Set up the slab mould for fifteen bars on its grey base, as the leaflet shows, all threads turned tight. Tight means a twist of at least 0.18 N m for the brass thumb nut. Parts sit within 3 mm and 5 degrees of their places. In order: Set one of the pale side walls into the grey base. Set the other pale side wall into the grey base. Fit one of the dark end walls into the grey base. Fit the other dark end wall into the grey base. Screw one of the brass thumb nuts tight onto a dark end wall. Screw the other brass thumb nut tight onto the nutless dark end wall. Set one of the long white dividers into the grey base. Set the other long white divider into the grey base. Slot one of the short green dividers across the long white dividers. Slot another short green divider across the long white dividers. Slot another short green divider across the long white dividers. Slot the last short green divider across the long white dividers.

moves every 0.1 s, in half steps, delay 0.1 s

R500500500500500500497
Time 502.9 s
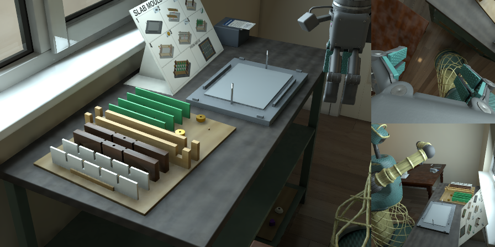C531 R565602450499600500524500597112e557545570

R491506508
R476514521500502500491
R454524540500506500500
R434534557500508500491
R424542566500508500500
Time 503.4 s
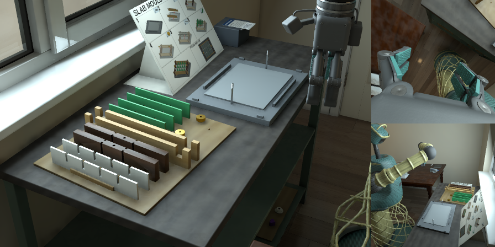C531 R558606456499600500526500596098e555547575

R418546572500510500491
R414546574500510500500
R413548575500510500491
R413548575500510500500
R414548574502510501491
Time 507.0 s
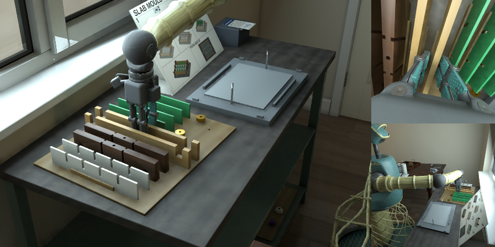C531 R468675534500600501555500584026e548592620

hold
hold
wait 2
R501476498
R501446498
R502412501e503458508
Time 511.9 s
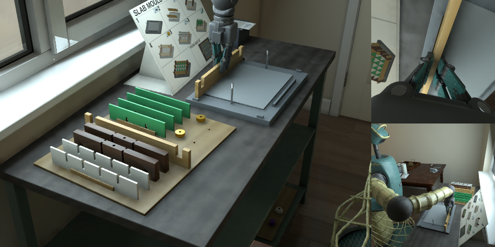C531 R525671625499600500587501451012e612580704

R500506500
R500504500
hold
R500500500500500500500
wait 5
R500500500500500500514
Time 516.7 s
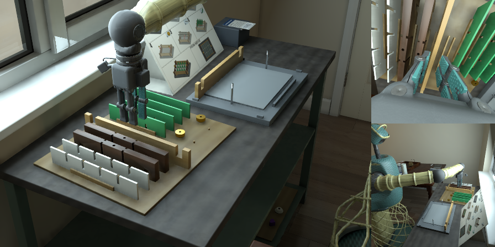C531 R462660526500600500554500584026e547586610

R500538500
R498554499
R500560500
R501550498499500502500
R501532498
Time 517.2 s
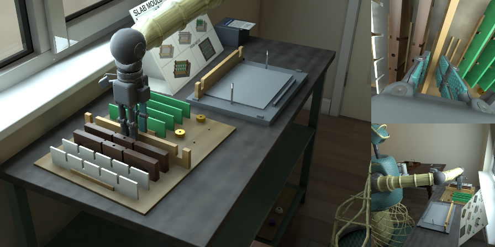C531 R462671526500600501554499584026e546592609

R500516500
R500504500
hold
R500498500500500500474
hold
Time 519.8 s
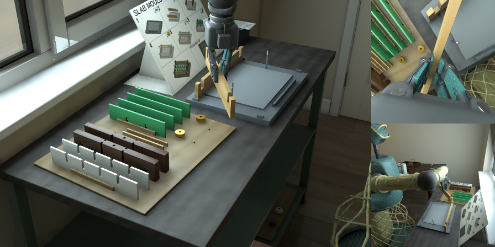C531 R522649565498600500599502510012e574567668

R607502569501540498500e575492576
R607502569500540497500e580496575
R605500568500538497500e584498574
R605500568500536497500e590500571
R604504567501534498500e592506567
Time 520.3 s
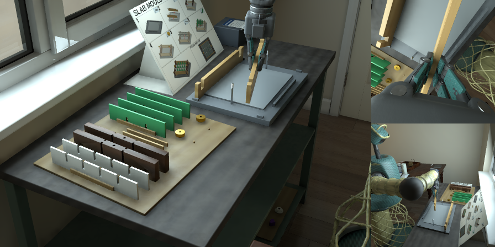C531 R551650584498600501596502473012e596564690

R595516562501530498500e586518559
R581534553500526497500
R553556536500518497500
R530568518501510498500
R510560504
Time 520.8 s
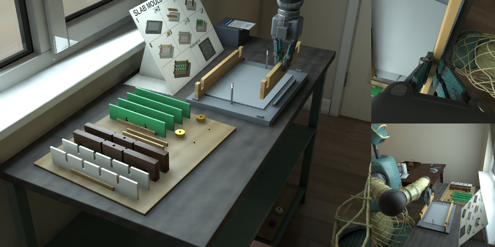C531 R571659598499600501587501452012e617570705

R503540500
R500520500
R500504500
hold
hold
hold
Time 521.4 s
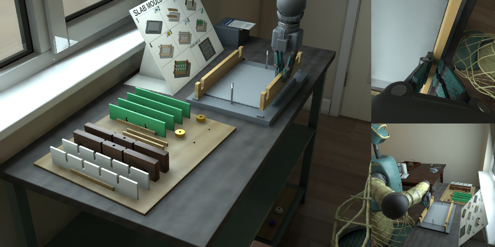C531 R572667599499600501587501451012e615574705

hold
R500498497
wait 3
R501502498
R501506498496500502500
R501510498495500503500e517520514
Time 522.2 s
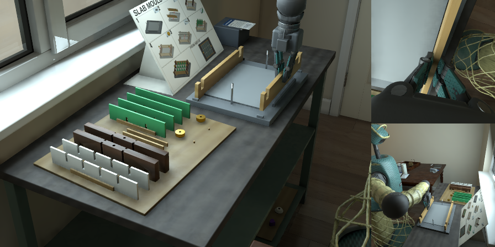C531 R572667598499600501587501451012e615574705

R500510500e508518507
R500510500499500502500e502508501
R501508498
R502502501
R502504501501500498500
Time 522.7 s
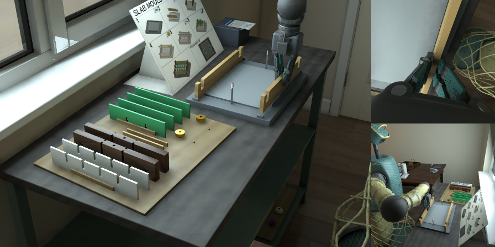C531 R572670598497600498587501451012e617578706

R500506500504500498500
R500508497505500497500
R500510497
R500510497
R500506500
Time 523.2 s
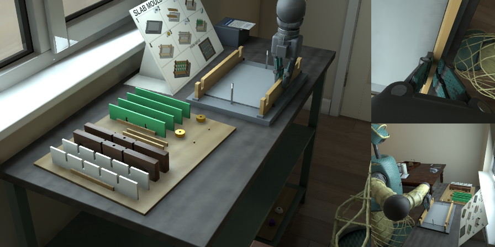C531 R572672598499600501587501451012e614578705

R500498500
hold
hold
hold
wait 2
R501500498500500500514
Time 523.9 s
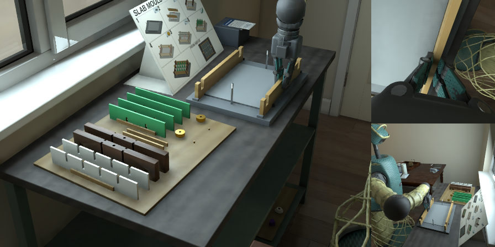C531 R572672598499600501587501451012e614578705

hold
hold
hold
hold
R500484500
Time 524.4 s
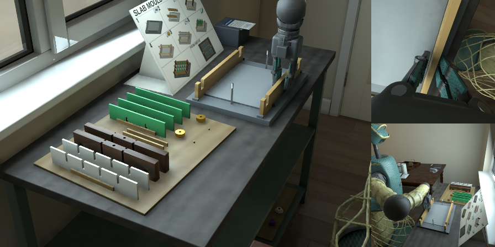C531 R572672598499600501587501451026e614578705

R500460500
R492432493502504501500
R479412484500510500500
R451424465500522500500e462458467
R420456443501536498500e421468447
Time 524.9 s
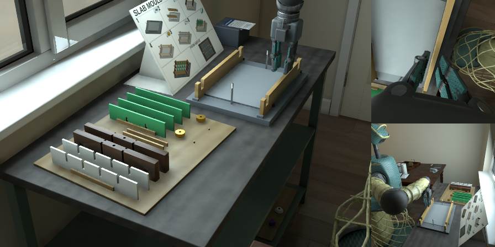C531 R569656596499600501584502446026e615569704

R400484429500544497500e400478432
R396496425500546500500e400488423
R397500426499546502500
R397502426499548502503
R397504426500548500503
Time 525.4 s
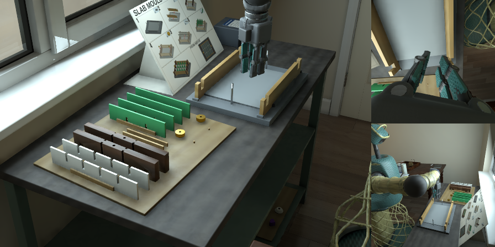C531 R545652579500600501559501419026e591564685

R396504425500548503500e423500414
R396502425500548503500e429508417
R396502428499548502500
R394504426499546502500
R396504425500544503500
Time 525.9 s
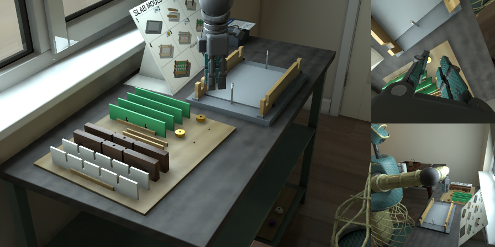C531 R513653557501600501512501401029e570564662

R396502425500544503500
R396502428500542503500
R396504428500540503500
R396504428499538504500
R394504426499536504500e462532392
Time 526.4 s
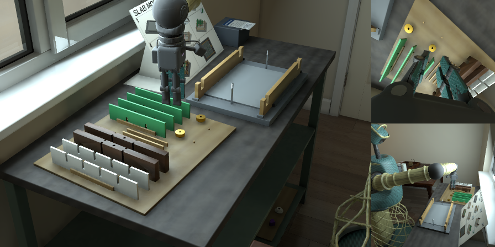C531 R485653537501600501473501404029e555567634

R396506428500536503500
R406516434500530503500
R418522442500524503500
R441526459500516503500
R461528474
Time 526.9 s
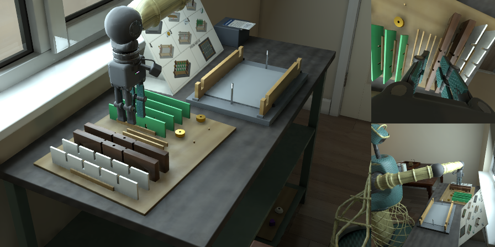C531 R460656519501600500447501415029e547577602

R479520490502502504500
hold
hold
R500500500499500502500
R500502500
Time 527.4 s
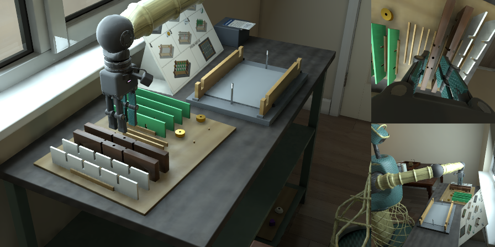C531 R456660516500600501446501416029e546581595

R500508500
R503522500
R503540500
R501556498
R501558498
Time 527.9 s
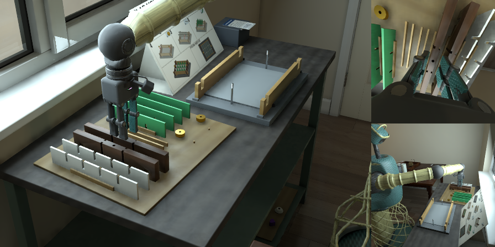C531 R457666516500600500446500416029e545584595

R500548500
R499530502
hold
R503502500
R500500500500500500480
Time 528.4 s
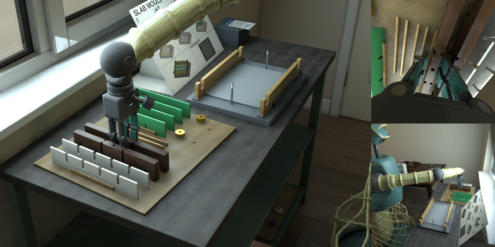C531 R457675516500600500446500416029e545590594

R500500500
hold
hold
hold
hold
R500476500
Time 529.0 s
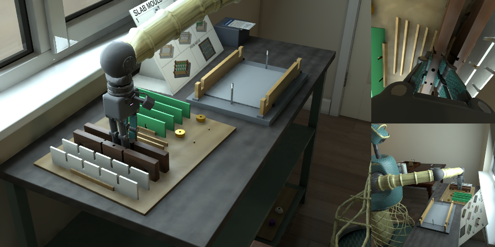C531 R457676516500600500446500416018e545590594

R500448500
R502414501
R509396508
R531406535
R555432564500498500500
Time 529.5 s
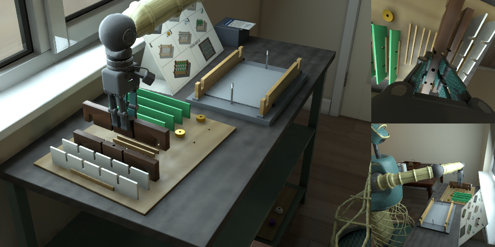C531 R457659517499600500446500416018e546580597

R572464587
R583488596
R586500596
R586500596500498497500
R586498599
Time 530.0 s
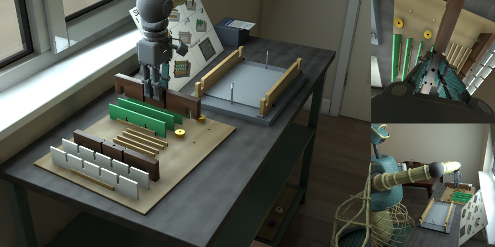C531 R477650539498600500446499416018e554566629

R586500599500498497500
R586502599e560490611
R586502599e564494606
R586500599501498496500e569492600
R585498598e575492597
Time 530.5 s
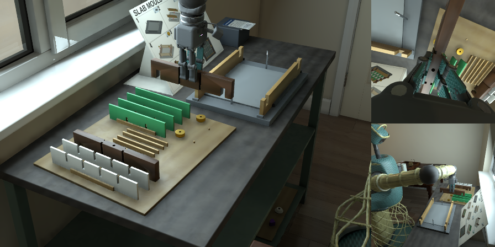C531 R502650569498600500448499415018e570561660

R586500596e582494595
R587502598501498498500e587500592
R585500598
R585500598
R586500596
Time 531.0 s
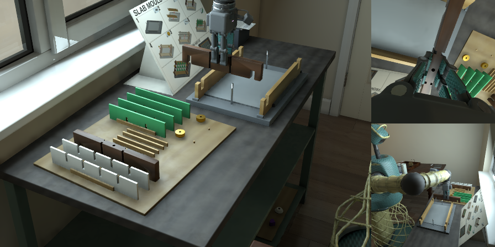C531 R525650596499600500449499414018e593560686

R586502596500498497500e610518580
R586502599e619526577
R585500598e625524570
R586500596e629530562
R584500595501498498500e633538555
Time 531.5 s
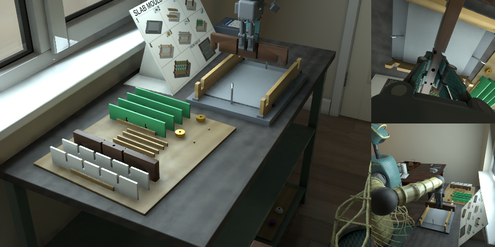C531 R549650623499600499450499413018e625565708

R577500588
R568502578
R546508551
R523514525
R508512509
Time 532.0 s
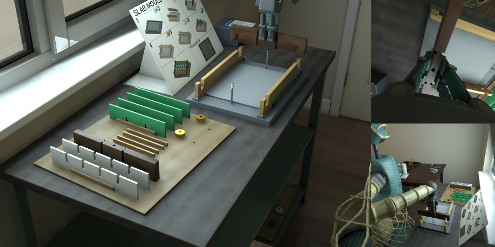C531 R566651642499600499450499413018e657575718

R503506503
hold
hold
R500500500
hold
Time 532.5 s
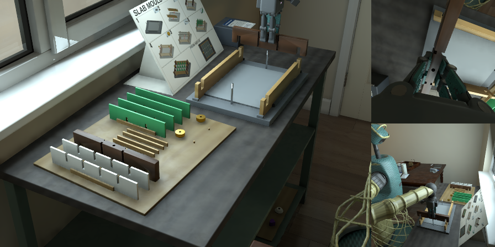C531 R567652643500600500450500413018e658576719

hold
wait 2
R501502498499498502500
R500506500
R500510500
R500510497
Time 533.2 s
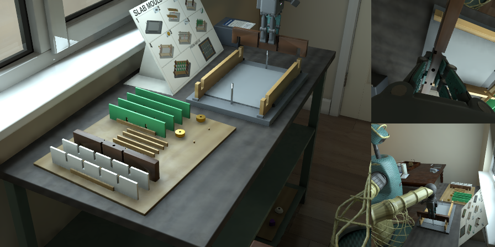C531 R567653643499600499451499413018e659576719

R500510497
R501508498
R500510500
R500510500
R501510498
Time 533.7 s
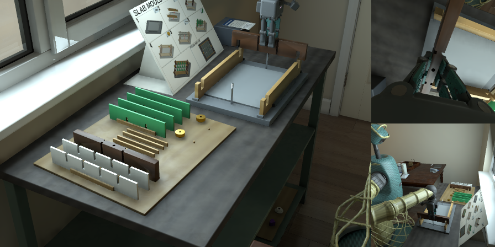C531 R567657643499600499451499413018e658577719

R500510497
R500510497
R498508499
R500508500
R500508500
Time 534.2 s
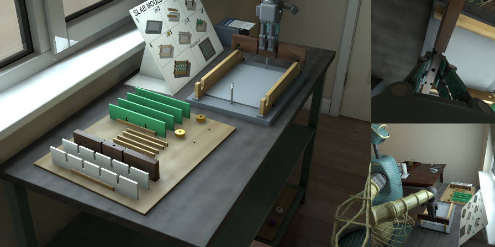C531 R566660643499600499451499413018e657578719

R501510498
R501510498
R500510500
R498508499
R500510497
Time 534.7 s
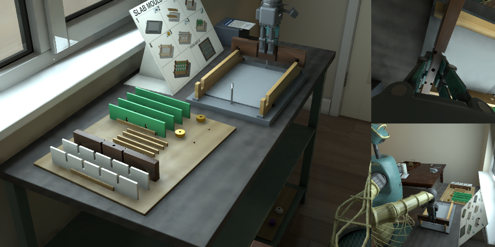C531 R567663643499600499451499413018e657578719

R501510498
R501510498
R500508500
R500508500
R498510499
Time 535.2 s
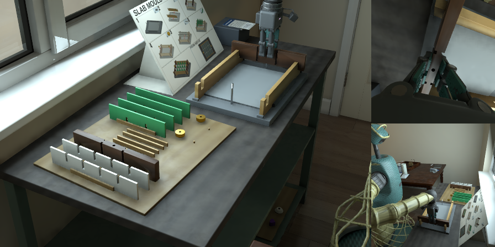C531 R567666643499600499451499413018e656579719

R498510499
R501510498
R501508498
R501508498
R498510499
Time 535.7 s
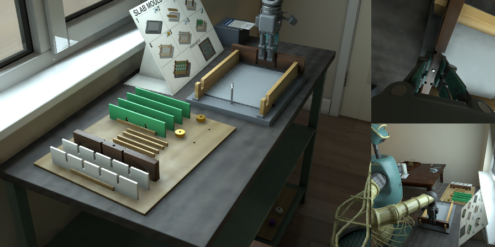C531 R567669643499600499451499413018e655580719

R498510499
R500510500
R501510498
R500510500
R500506500
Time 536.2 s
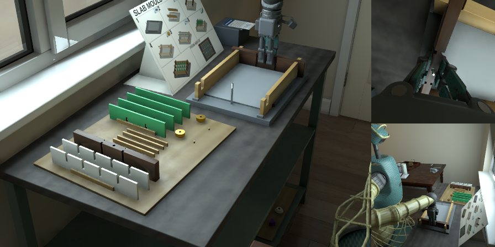C531 R567672643499600499451499413018e654580719

R501498498
hold
hold
hold
hold
hold
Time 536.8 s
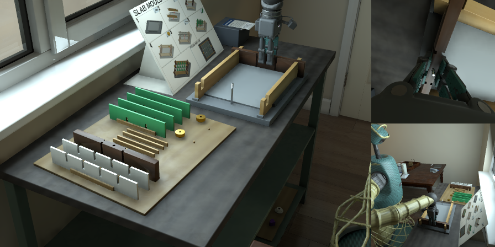C531 R567672643499600499451499413018e654580719

R500500500500500500512
hold
hold
hold
R498494499
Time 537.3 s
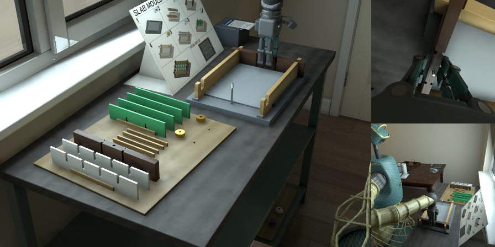C531 R567672643499600499451499413030e654580719

R498474499
R498450496
R494426489
R480414474
R454434446500502500500
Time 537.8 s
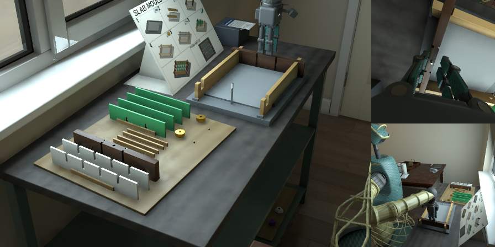C531 R566662642499600499451499413030e656577719

R434464421e390450465
R421486407e368458454
R420496406e367464445
R420500406500502500500e371474441
R421502405
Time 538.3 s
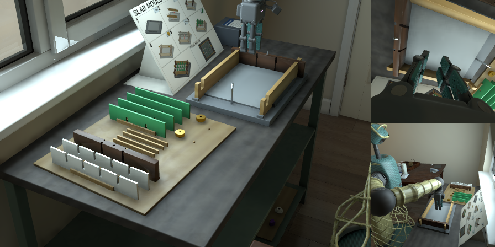C531 R546652620500600500450500413030e627565708

R421504405
R420502406500502503500
R420500406e398494422
R420502406e404500419
R420504406e409502415
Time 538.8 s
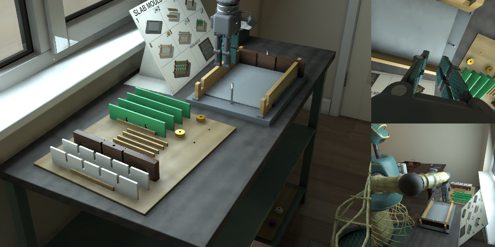C531 R526653596499600500449500414030e596560688

R419502408500502500500e413504411
R420502406e420508412
R418502405e426510409
R417502406500502503500e431512405
R419502408
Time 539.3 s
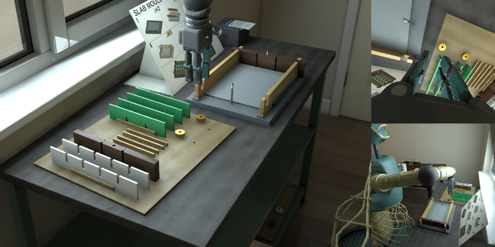C531 R502653567500600501448501414030e572561663

R419502408
R419502408
R419502408
R417502406500502503500
R417502406
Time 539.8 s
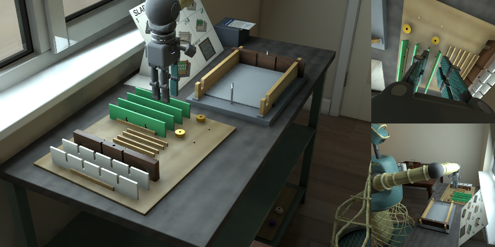C531 R482653544500600501448501415030e556566634

R419504408
R420504409
R422508413500502503500
R430516423
R443524434
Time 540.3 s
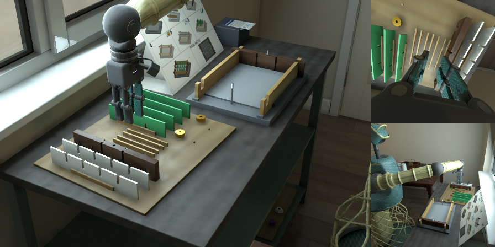C531 R459655516501600501446501416030e547575599

R459524456
R474522478
R488514492
hold
hold
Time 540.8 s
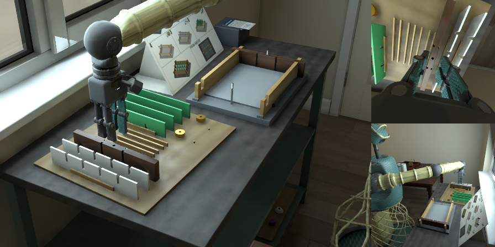C531 R451660507500600501446501416030e546585580

hold
hold
R499500502
R500500503
R500500503
hold
